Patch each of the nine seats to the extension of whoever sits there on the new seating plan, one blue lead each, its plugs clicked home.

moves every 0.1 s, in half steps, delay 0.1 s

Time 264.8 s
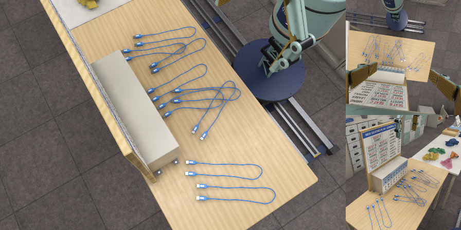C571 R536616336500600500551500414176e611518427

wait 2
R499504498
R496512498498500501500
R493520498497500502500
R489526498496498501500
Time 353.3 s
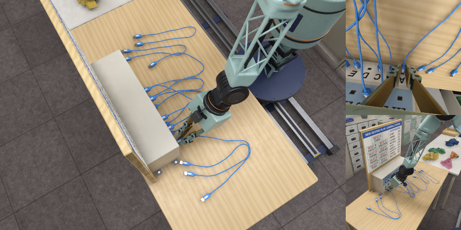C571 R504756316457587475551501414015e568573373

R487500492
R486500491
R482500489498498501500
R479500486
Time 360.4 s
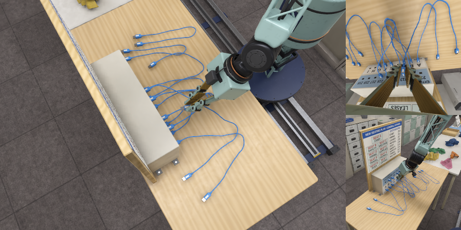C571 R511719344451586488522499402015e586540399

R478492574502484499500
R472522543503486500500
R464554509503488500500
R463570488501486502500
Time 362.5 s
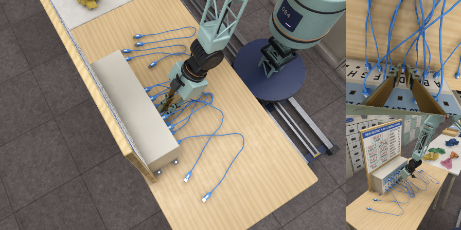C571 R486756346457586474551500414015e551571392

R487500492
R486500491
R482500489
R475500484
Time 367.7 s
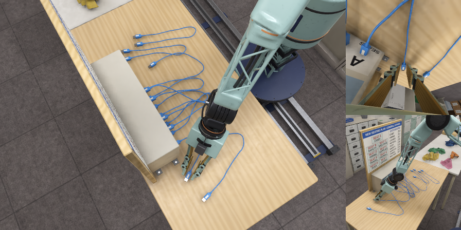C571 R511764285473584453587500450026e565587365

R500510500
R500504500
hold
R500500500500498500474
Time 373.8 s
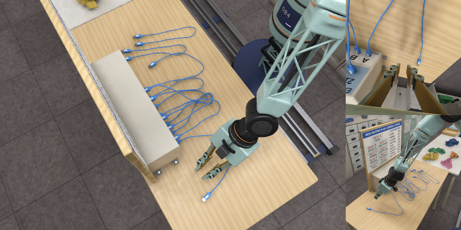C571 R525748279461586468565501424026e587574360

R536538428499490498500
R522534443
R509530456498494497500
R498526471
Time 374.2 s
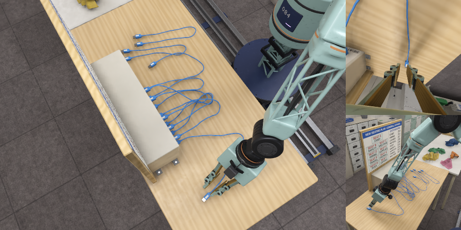C571 R531756267463587467569501427026e590583352

R492518483497498500500
R494510489
R494504492
hold
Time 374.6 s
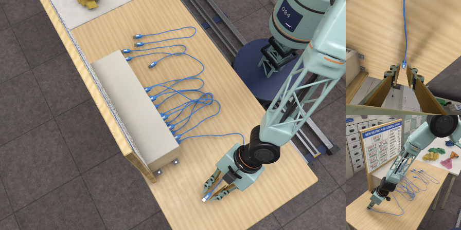C571 R530759265464587466569500428026e589586350

hold
hold
hold
R500500500
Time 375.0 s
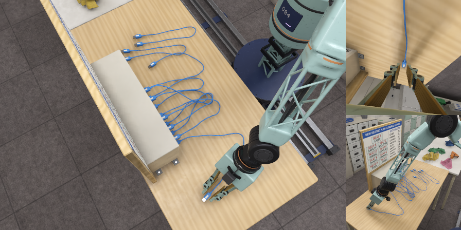C571 R530759264464587465569500428026e588586350

R500508500
R500520497
R499530496
R499526496500502500500
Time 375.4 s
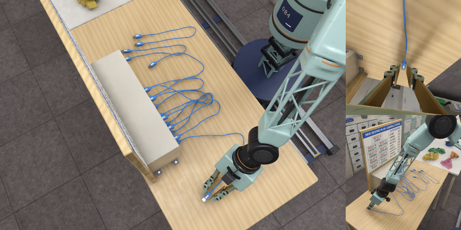C571 R530763264464587466569500428026e588589349

R500518497
R500508497
R500504500
hold
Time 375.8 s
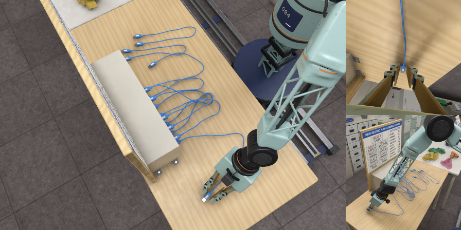C571 R530765264464587466569500427026e588591348

R500502500500500500474
hold
R500500500
hold
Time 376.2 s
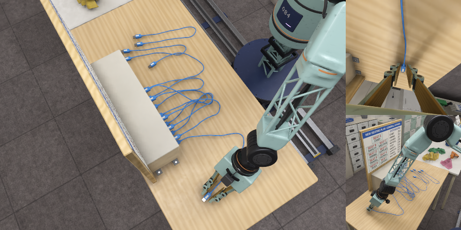C571 R530765264464587466569500427016e588591348

hold
hold
hold
hold
R505476504
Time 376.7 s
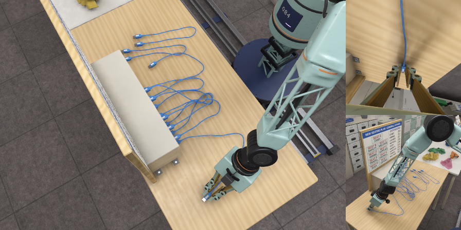C571 R530765264464587466569500427015e588591348

R513450508
R522416516500502500500
R527404520502504499500
R527400522502504499500
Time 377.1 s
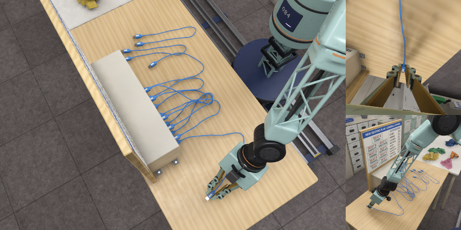C571 R533750265463586465568499426015e593578353

R522406526502504499500
R506428535502506499500
R491444552
R466466568502506499500
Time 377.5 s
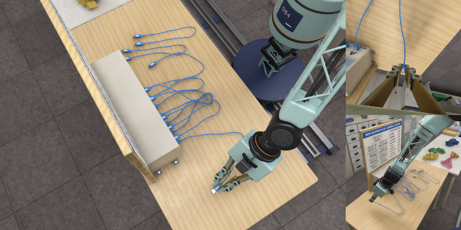C571 R535733272462586466565499424015e597564363

R451478587502506499500
R441484595502506499500
R439486599503508500500
R437488600503508500500
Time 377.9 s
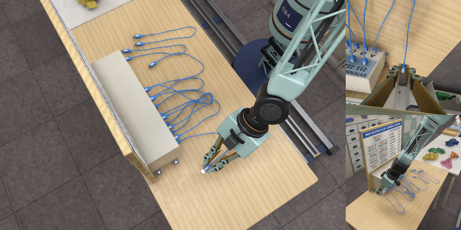C571 R524728291461586468562499422015e590557374

R437488600503508500500
R440484600503508500500
R439486599503510500500
R437486600503508500500
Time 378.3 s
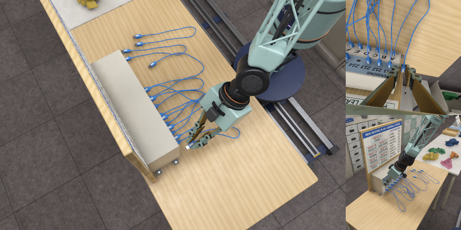C571 R511725311460586470558499419015e582551386

R437488600503508500500
R440486600501508502500
R439486599501508502500
R442490596501506502500
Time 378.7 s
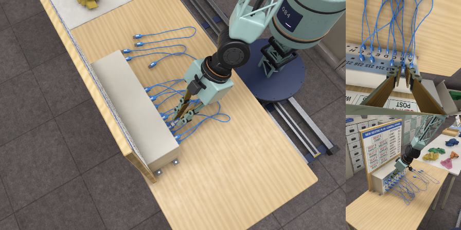C571 R498721332458586472555499416015e575546399

R445496589503506500500
R457514570501506502500
R471538547
R486556521
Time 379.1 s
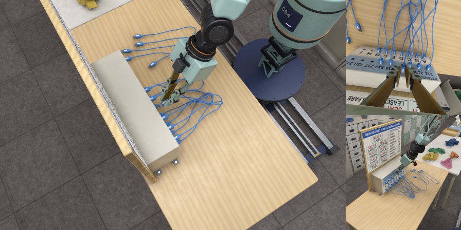C571 R488723346458587473552499415015e568547406

R495556506501502502500
R496544498
R494530495
R492514496
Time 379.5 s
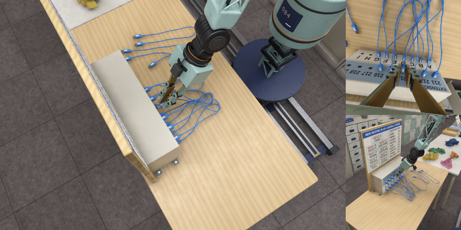C571 R487733347457586474551500414015e563553402

R492504496
hold
hold
hold
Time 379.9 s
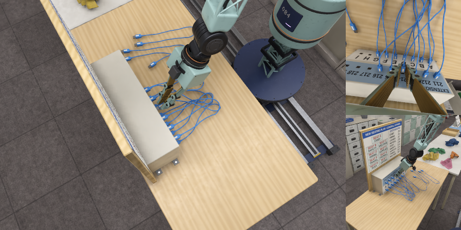C571 R486733346457586474552500414015e562554401

R499500498
R495500496
R490500493
R487500492
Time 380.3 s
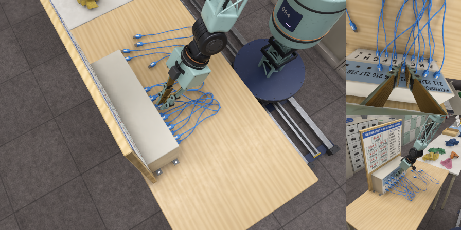C571 R485733346457586474552500414015e562554401

R486500491
R482498489
R479500486
R478500487
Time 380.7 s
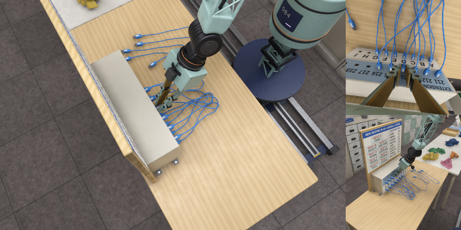C571 R483733344458587475552500414015e561555401

R480500487
hold
hold
R494500495
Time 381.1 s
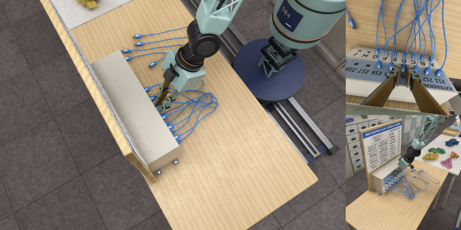C571 R482733344458587475552500414015e560556401

R499500498498500504511
R500500500
hold
hold
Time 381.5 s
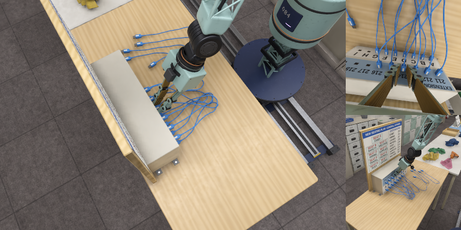C571 R482733344457586474552500414026e560556401

R504496502
R513478508
R521456514
R525440526502502499500
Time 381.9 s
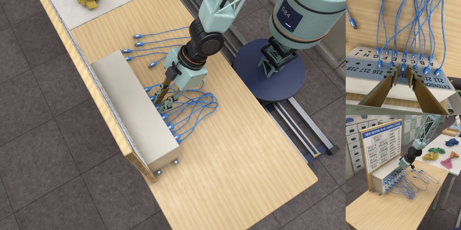C571 R485729345457586474552500414026e564552403

R519440536502504499500
R501464552
R477494565502504499500
R451520582500506497500
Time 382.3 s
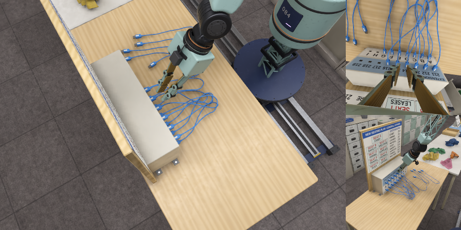C571 R485721355456586475549500413026e567544411

R441530592499506498500
R438534597500508500500
R437534595501508502500
R435532597501510502500
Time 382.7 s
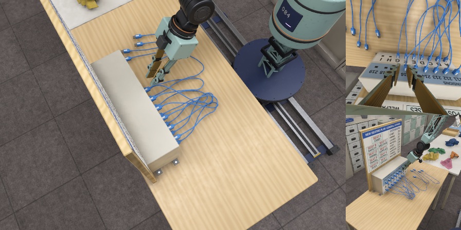C571 R473727374456587477545499411026e556548421

R436532598501510502500
R437532595501510502500
R437532595501510502500
R435532597501510502500
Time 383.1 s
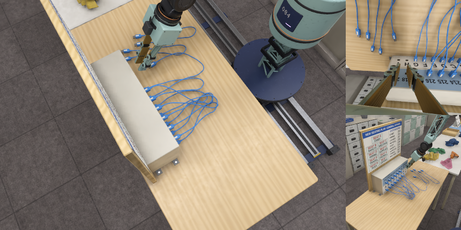C571 R459734394455587480540499408026e544554431

R437532595501508502500
R439532589501508502500
R445536579501508502500
R459548561501506502500
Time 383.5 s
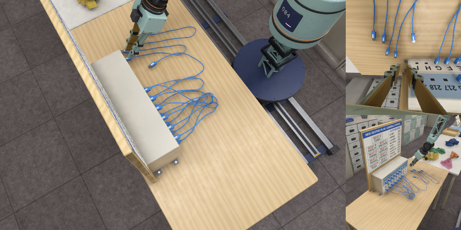C571 R447741413454587482535499406026e533561442

R471560542501506502500
R486566521
R495560506502504503500
R499546498
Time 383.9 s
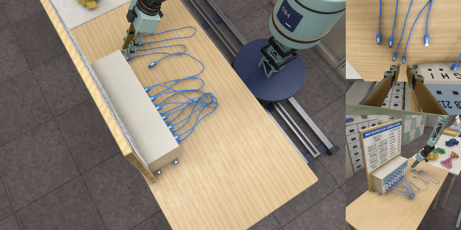C571 R443754419453587483532499405026e525571444

R500532497
R502518499
R502510499
hold
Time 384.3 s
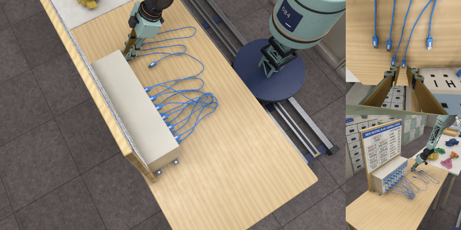C571 R443759419453587484532500405026e522575442

R500502500
hold
hold
R500514500
R498526501500498500500
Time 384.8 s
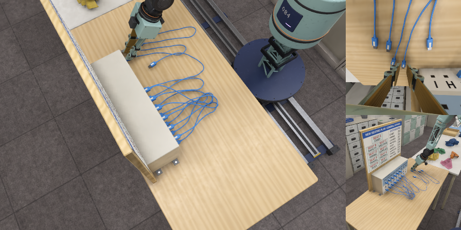C571 R443760419453587484532500405026e521575442

R497530500
R500520500498498501500
R503512500
R501510502
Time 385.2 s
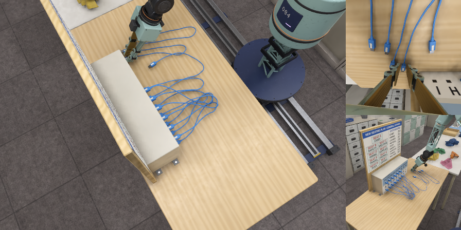C571 R443765419453586483533500406026e519579442

hold
hold
R500498500500500500474
hold
hold
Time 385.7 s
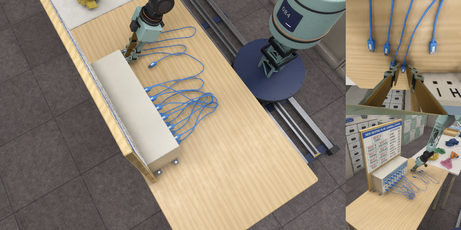C571 R443765419452586483533500406025e519580442

hold
hold
hold
hold
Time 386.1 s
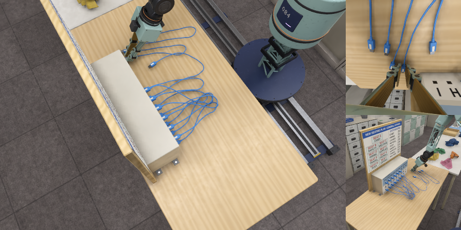C571 R443765419452586483533500406015e519580442

hold
R508482497
R517464490500498500500
R534458465502492499500
R547468437502486499500
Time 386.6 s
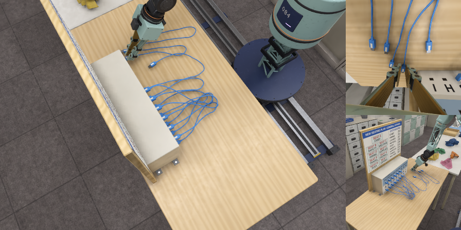C571 R447759416453586482535500406015e523574441

R556478415502482499500
R559478408500480500500
R555484411499480498500
R550488420496482498500
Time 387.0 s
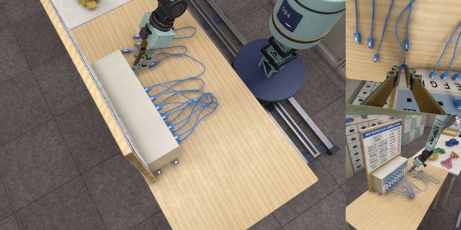C571 R458755398455586478547502412015e530569430

R540494437
R529498453
R513506470
R497512482499498498500
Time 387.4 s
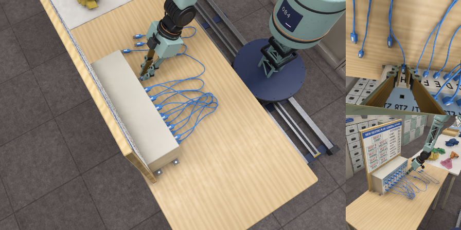C571 R465754387456586475551500414015e534569423

R490512493
R493506498
hold
hold
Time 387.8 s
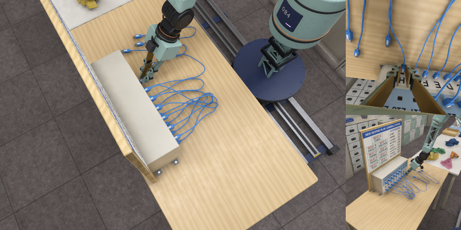C571 R463756386457586474551500414015e532570423

hold
R496500498
R492500496
R488498494
R487498492
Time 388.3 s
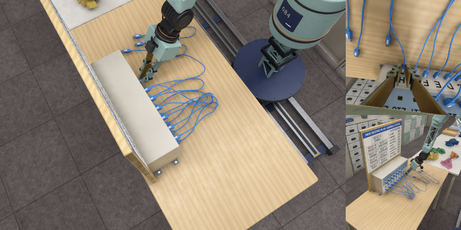C571 R462756386457586474551500414015e532571423

R486498491
R482500489
R479500488
R478500487
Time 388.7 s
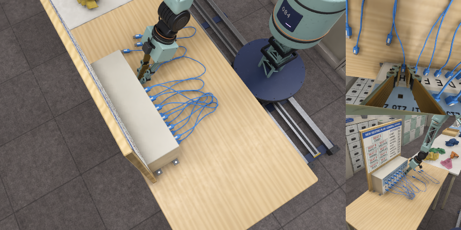C571 R460756384458587475551500414015e532571422

R480500487
hold
hold
R492498496
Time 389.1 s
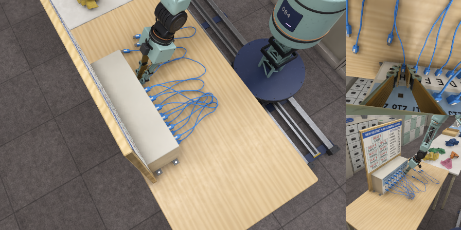C571 R459756384458587475551500414015e532571422

R497500500498498504511
R500500500498500507500
hold
R501500502
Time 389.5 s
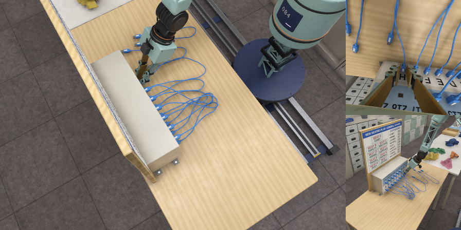C571 R459756383457587474552500414026e532571422

R502496503
R510478507
R522456513500502500500
R532442526500508500500
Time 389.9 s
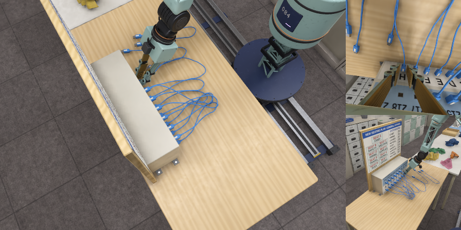C571 R460753385456586474551500414026e535567423

R536444538499514498500
R535468554500518497500
R532498569502522499500
R525528576502524499500
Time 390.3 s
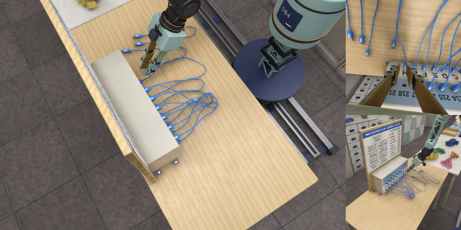C571 R468743394454586478542499409026e540559428

R521544574502524499500
R515552556503520498500
R510554533503516498500
R504546515503510500500
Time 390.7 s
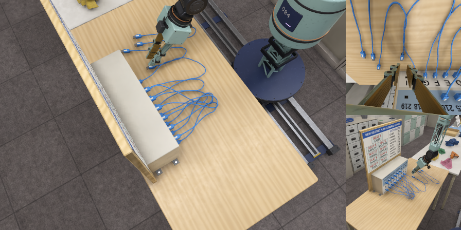C571 R472752407452586485528499404026e534565429

R501534504503506500500
R500520500
R500510500
hold
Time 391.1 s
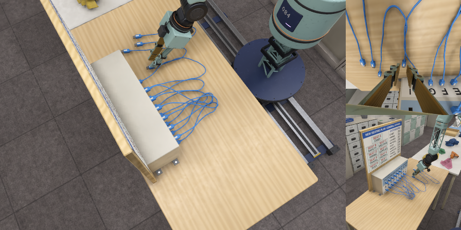C571 R472759408451587487524500403026e532569426

R500502500
hold
hold
R502512499500498500500
